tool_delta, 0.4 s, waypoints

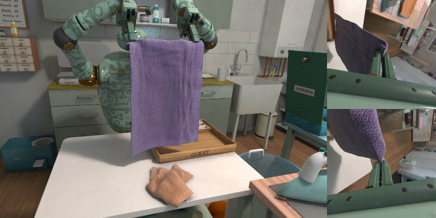R -108 8 750, 22 70 -68, 22 -71 -67, 4. L 120 6 821, 22 69 -69, 23 -72 -65, 6. Base. Camera 495, 1 32 95, 100 -4 0

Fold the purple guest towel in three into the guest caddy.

R600500500501500499496 L600501500502500501501 B500499500
